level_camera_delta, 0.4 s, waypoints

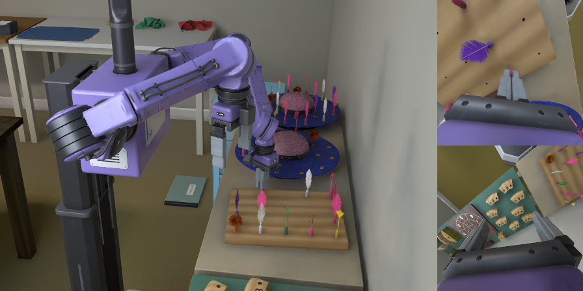R 31 526 1002, 0 100 0, 54 0 84, 94. L 147 900 1487, 0 100 0, -66 0 75, 6. Base. Camera 965, 0 45 89, 100 0 0

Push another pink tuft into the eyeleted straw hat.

R500500500 L500477503500500500494 B500500500
